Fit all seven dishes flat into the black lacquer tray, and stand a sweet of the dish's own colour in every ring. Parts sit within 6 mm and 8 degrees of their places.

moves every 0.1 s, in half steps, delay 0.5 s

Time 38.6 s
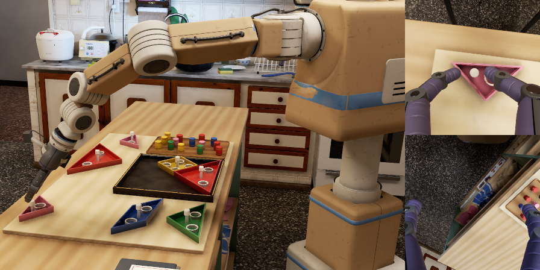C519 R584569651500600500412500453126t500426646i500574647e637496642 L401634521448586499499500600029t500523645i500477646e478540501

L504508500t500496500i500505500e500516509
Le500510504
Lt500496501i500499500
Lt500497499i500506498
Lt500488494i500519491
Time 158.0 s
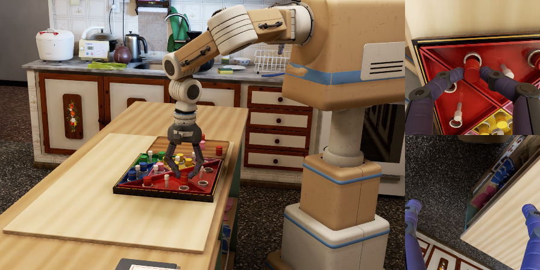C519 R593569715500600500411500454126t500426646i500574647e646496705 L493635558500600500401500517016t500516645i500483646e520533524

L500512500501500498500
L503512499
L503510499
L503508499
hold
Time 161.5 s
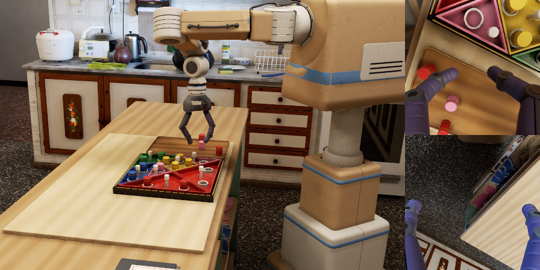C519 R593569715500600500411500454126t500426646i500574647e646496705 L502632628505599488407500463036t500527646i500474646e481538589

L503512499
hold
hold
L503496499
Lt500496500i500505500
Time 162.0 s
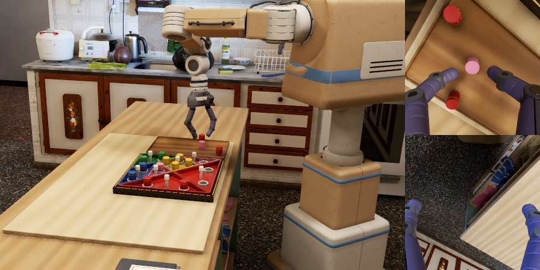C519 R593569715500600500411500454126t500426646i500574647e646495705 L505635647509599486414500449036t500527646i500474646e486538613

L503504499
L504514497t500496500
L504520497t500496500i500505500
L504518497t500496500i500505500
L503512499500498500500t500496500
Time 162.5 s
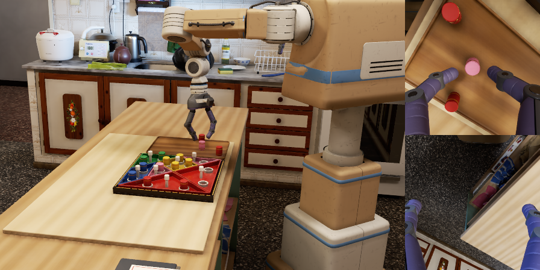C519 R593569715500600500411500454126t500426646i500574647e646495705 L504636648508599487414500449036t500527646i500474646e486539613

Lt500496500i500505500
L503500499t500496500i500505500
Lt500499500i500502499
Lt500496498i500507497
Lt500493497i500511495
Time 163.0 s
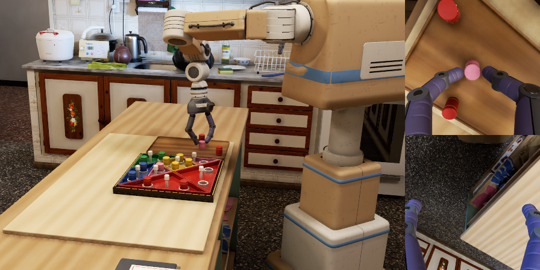C519 R593569715500600500411500454126t500426646i500574647e646495705 L505640647509599487414501449022t500520646i500482646e486541614

L502494496t500492497i500512495
L503490499i500512496
L503480499t500492497
L503468499
L504450497
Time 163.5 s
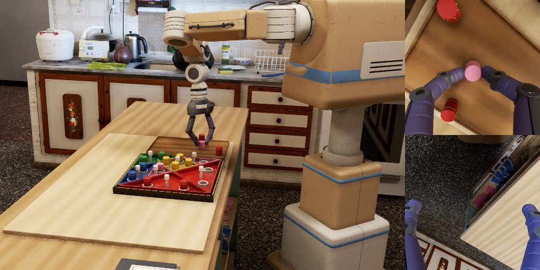C519 R593569715500600500411500454126t500426646i500574647e646495705 L505641647509599487414501448018t500518646i500484646e486542614

L503438495e494458495
L505446478499494502500e493458483
L505462455499488502500e488472462
L505480421500480500500e480488426
L506490393500474500500
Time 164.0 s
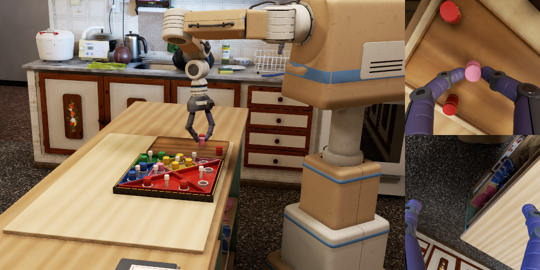C519 R593569715500600500411500454126t500426646i500574647e646495705 L504636647509599487414501448017t500518645i500484646e486540613

L508496376498470499500
L509498374498468499500
L508500394498472499500
L508506421498480499500
L504520453498488499500
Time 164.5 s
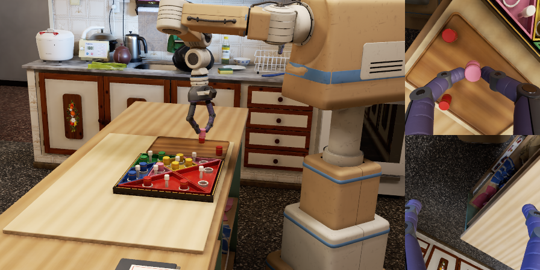C519 R593569715500600500411500454126t500426646i500574647e646496705 L505627636509599488420500440017t500518645i500484646e483532603

L502534479
L502536492
L504528497
L503514499
hold
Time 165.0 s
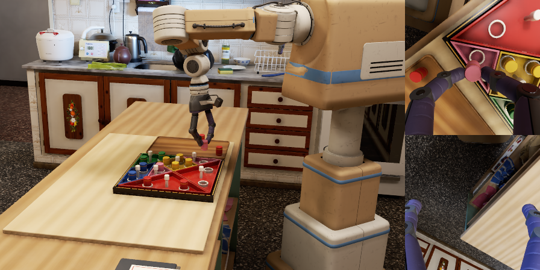C519 R593569715500600500411500454126t500426646i500574647e646496705 L507628610512599490436500423017t500518645i500484646e483536573

hold
hold
L502502501502500501500
L501506503
L502512501
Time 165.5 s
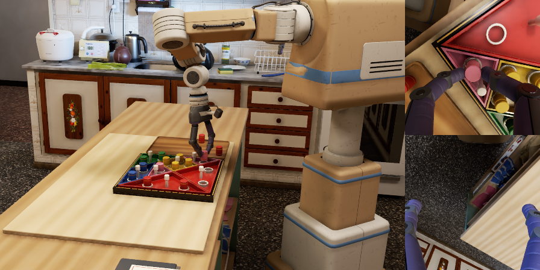C519 R593569715500600500411500454126t500426646i500574647e646496705 L506636608513599490437500423017t500518645i500484646e483538573

L503512499
L503510499
L502506501
L503502499
hold
hold
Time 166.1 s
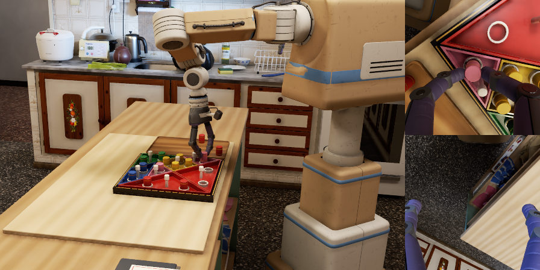C519 R593569715500600500411500454126t500426646i500574647e646496705 L506637608512599490437500423017t500518645i500484646e483539573

L503496499500498500500t500496499i500506498
Lt500501500i500501500
Lt500502500i500498500
L503494499t500504500i500496500
L503490499t500508500i500490500
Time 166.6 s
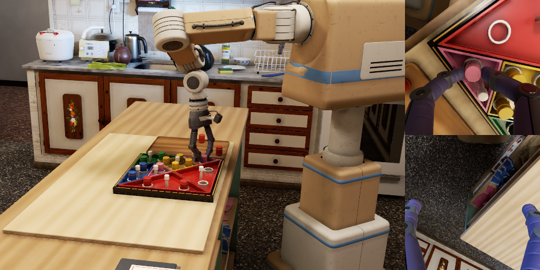C519 R593569715500600500411500454126t500426646i500574647e646496705 L506639608512599490437500423017t500518645i500484646e483539574

L503484499
L503476499t500504500i500494500
L504470500
L506468505
L511468514500498500500
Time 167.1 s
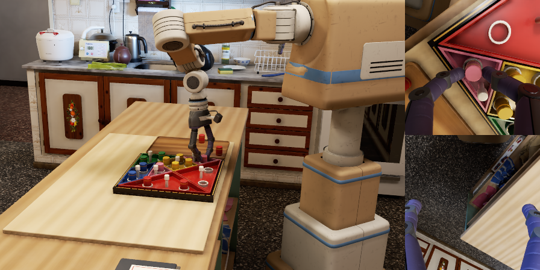C519 R593569715500600500411500454126t500426646i500574647e646496705 L506639608512599491437500422021t500520646i500482646e483539574

L523478539500492500500
L536490566500488500500
L548496590498484499500
L552498599498480499500e500498626
L546504585500484500500
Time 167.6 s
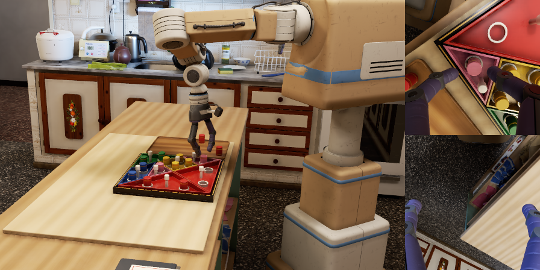C519 R593569715500600500411500454126t500426646i500574647e646496705 L506634609512599491437501422036t500527646i500474646e483538572

L534512556502488501500
L517518527
L507518508
L503510499
L503502499
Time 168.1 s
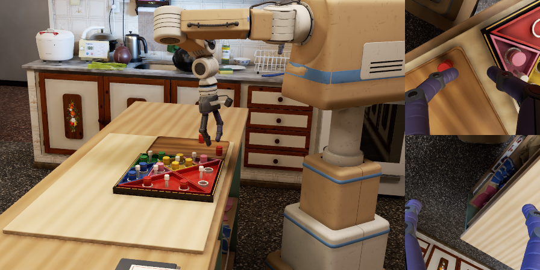C519 R593569715500600500411500454126t500426646i500574647e646496705 L515631627514599491447500415036t500527646i500474646e482537593

hold
hold
L503506499t500496500i500505500
L503514499
L504520497t500496500
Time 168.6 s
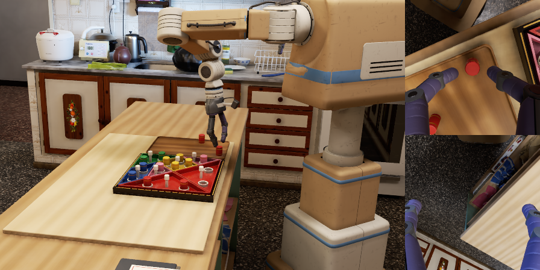C519 R593569715500600500411500454126t500426646i500574647e646496705 L519636634514599492451500413036t500527646i500474646e483539603

L504518497t500496500i500505500
L503512499t500496500i500505500
L502506501t500496500
Lt500496500i500505500
Lt500496500i500505500
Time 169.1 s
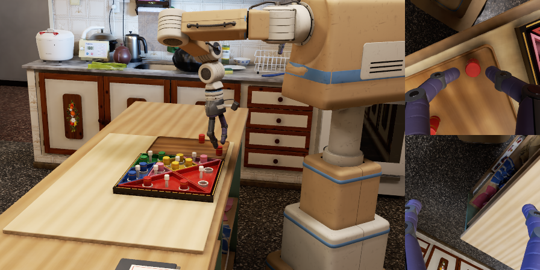C519 R593569715500600500411500454126t500426646i500574647e646496705 L519637635514599492451500413030t500524646i500477646e483540603

Lt500499500i500503499
Lt500496498i500507497
L503496499t500493497i500512495
L503492499t500492497
L503480499t500491497i500512495
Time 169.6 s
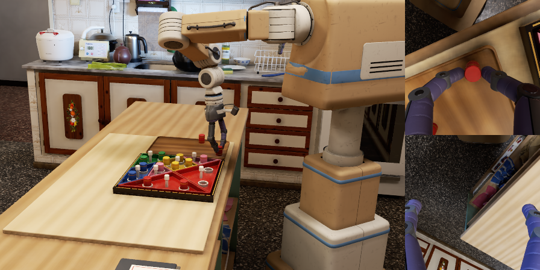C519 R593569715500600500411500454126t500426646i500574647e646496705 L519641635514599492451500413019t500519646i500483647e483542604

L504466497i500512496
L502448496t500492497
L501440494
L498448478500498500500
L494462456498494499500
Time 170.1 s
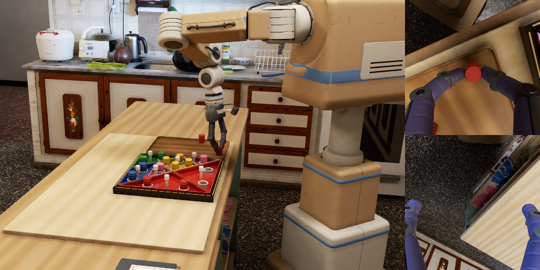C519 R593569715500600500411500454126t500426646i500574647e646496705 L519641635514599492451500413017t500518646i500484646e483542604

L487478421498488499500
L481490393500484500500
L478498374500482500500
L476500364500480500500
L477498366498480499500
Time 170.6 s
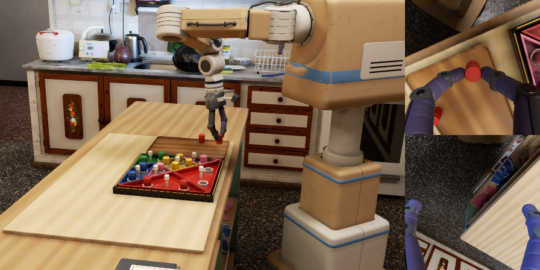C519 R593569715500600500411500454126t500426646i500574647e646496705 L519629633514599493452500413017t500517645i500484646e482537599

L479498367497480501500
L478498369497480501500e593484361
Re495500497 L477498371499480502500e595456387
L478500390499484502500e580454424
L484504417499488502500
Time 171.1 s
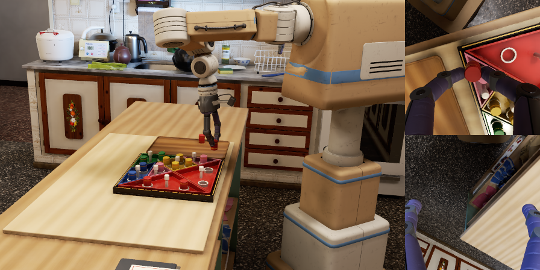C519 R593569715500600500411500454126t500426646i500574647e646496705 L513627606515599495464501407017t500517645i500484646e485537565

L492520451
L498532478499496502500
L500536496
L503528499
L503514499
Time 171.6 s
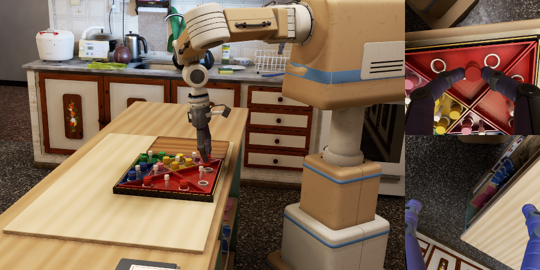C519 R593569715500600500411500454126t500426646i500574647e646496705 L507627574516599498480501402017t500517645i500484646e508531532

hold
L503498499
hold
hold
L504502500
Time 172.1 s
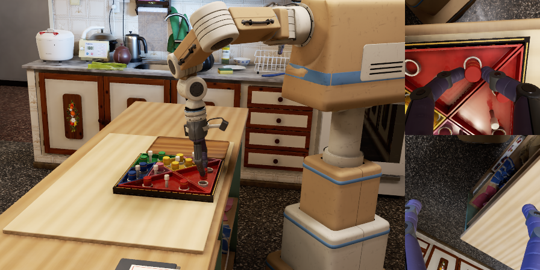C519 R593569715500600500411500454126t500426646i500574647e646496704 L506635568516599498484500401017t500517645i500484646e510532530

L504506500498500499500
L502512501
L502514501
L503512499
L503506499
hold
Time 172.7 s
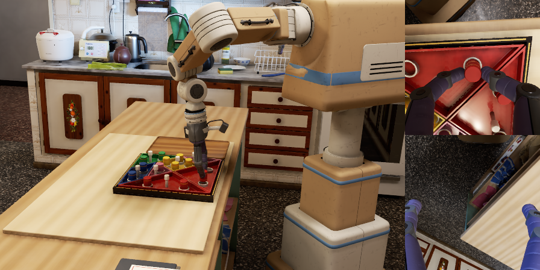C519 R593569715500600500411500454126t500426646i500574647e646496705 L506636568515599498484500401017t500517645i500484646e510532531

hold
Lt500494498i500509497
Lt500498499i500503499
L503496499t500501500i500499500
Lt500503500i500497500
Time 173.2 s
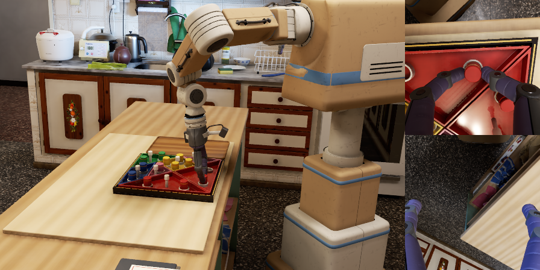C519 R593569715500600500411500454126t500426646i500574647e646496705 L506639568516599497484499401016t500517645i500484646e507534532

L503490499t500505500i500495500
L503484499t500509500i500490500
L503476499t500506500i500492500
L503470499i500495500
L503468504
L503468515
L502478544501498498500e475508518
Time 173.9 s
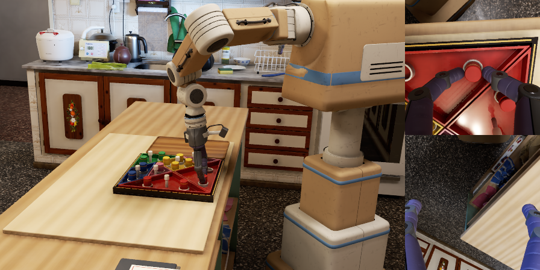C519 R593569715500600500411500454126t500426646i500574647e646496705 L506639568516599497484499401023t500521646i500481646e507533532

L501490572500496496500e446522547
L498496603500494496500e425526578
L499498623498494495500e413524603
L501496633500494496500
L502496634501494494500
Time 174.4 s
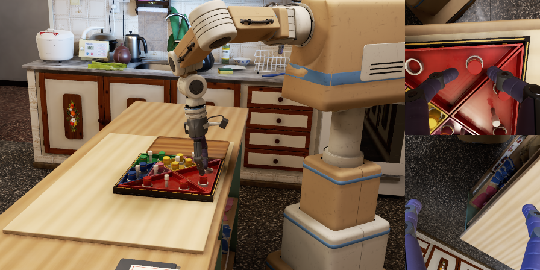C519 R593569715500600500411500454126t500426646i500574647e646496705 L506632569516599497484499401036t500527646i500474647e509531531

L502496634501492494500
L501496638501492494500
L500496635500494496500e472508632
L501496636502494496500e484504631
L501496638502492496500
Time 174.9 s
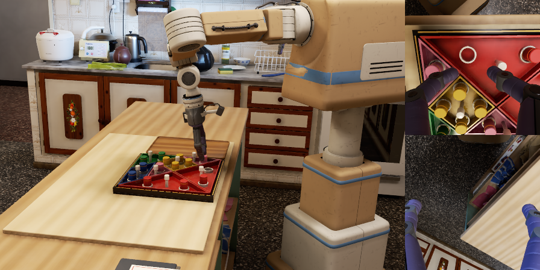C519 R593569715500600500411500454126t500426646i500574647e646496705 L505631596520598497488499401036t500527646i500474647e491537552

L501496636503492495500
L502496627502494496500
L500498617502494496500
L501504589
L501512559501496498500
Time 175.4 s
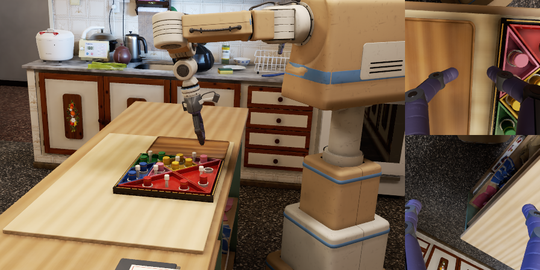C519 R593569715500600500411500454126t500426646i500574647e646495705 L505631631525597498495499400036t500527646i500474647e482540584

L501516528
L502516510
L503512499
hold
hold
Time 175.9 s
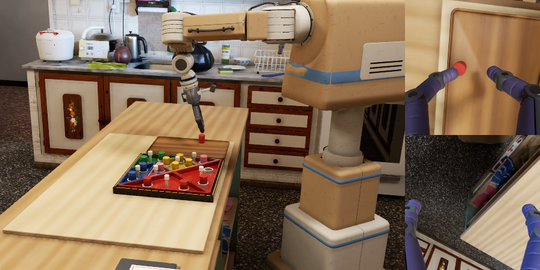C519 R593569715500600500411500454126t500426646i500574647e646496705 L504632662529596500500500400036t500527646i500474647e486542613

hold
L503504499t500496500i500505500
L503514499
L504520497i500505500
L504518497t500496500i500505500
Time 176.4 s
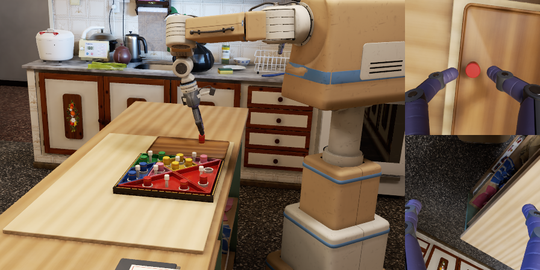C519 R593569715500600500411500454126t500426646i500574647e646495705 L504636666530595500501500400036t500527646i500474647e488545617

L504512497i500505500
L503506499t500496500i500505500
Lt500496500i500505500
Li500505500
Lt500499500i500502499
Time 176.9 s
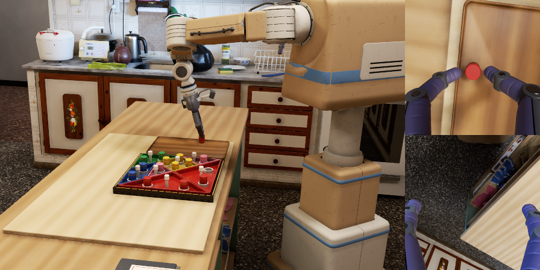C519 R593569715500600500411500454126t500426646i500574647e646496705 L504639666530596500501500400027t500523646i500479646e488546618

Lt500497499i500507497
L504496497t500493497i500512495
L504492497t500492497i500512495
L504478497t500491497i500512496
L503464499e497476501
L504448497
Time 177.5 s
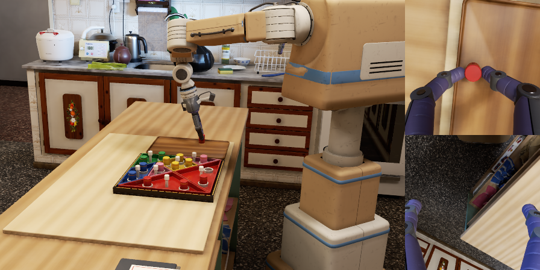C519 R593569715500600500411500454126t500426646i500574647e646496705 L504641666530596500501500400018t500519646i500484647e489547618

L504438493
L506446471
L507464447
L508482412
L511492384500500500500
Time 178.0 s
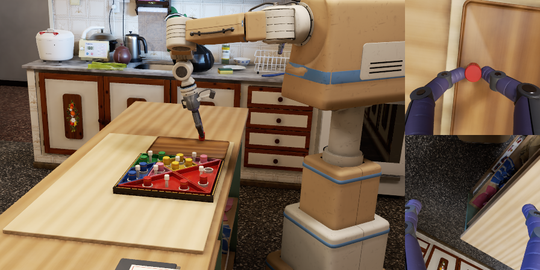C519 R593569715500600500411500454126t500426646i500574647e646496705 L504637666529596501501500400016t500518645i500485646e488545617

L512498364
L514498361
L515498359
L514498361
L512498360
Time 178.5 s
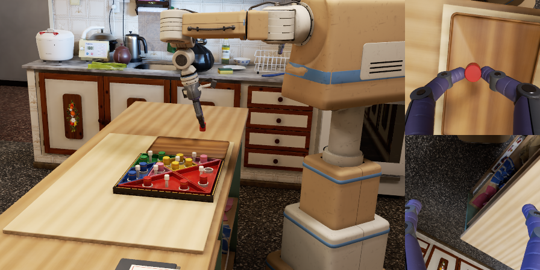C519 R593569715500600500411500454126t500426646i500574647e646495705 L505627656529596501501500400016t500518645i500484646e484540605

L512498364
L512500387
L509506408e539494425
L506520445
L504534475
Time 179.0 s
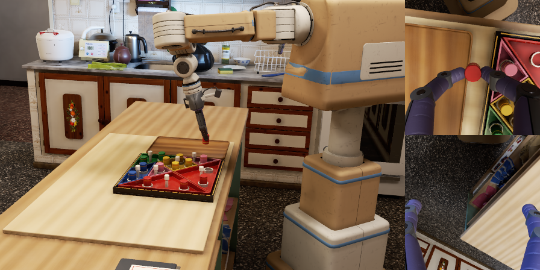C519 R593569715500600500411500454126t500426646i500574647e646496705 L508627621529596501501501400016t500518645i500484646e483539571

L502536492
L502530496
L503516499
hold
hold
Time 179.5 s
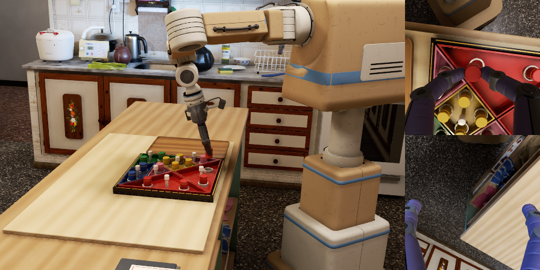C519 R593569715500600500411500454126t500426646i500574647e646496705 L510629594529596501501501400016t500518645i500485646e494536547

hold
L502500501
L502506501497500501500
L503510499
L503512499
